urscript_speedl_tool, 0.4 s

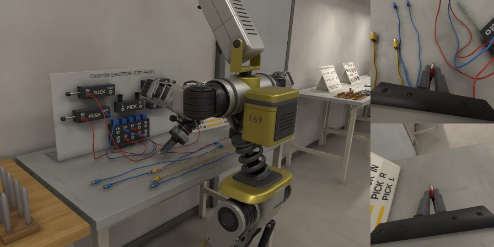R 365 468 1744, 45 71 55, 77 0 -63, 12. L -84 483 1276, -67 71 -24, -32 2 95, 13. Base. Camera 526, 1 27 96, 100 -2 0

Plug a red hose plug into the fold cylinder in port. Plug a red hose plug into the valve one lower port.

speedl(in_tool([-0.034, -0.069, -0.222, 0.49, -0.01, -0.47]), a=5) # right
rq_move(254) # right
speedl(in_tool([0.098, -0.045, -0.007, -0.25, 0.05, 0.48]), a=5) # left
rq_move(255) # left
set_base([0.000, 0.000, 0.000])
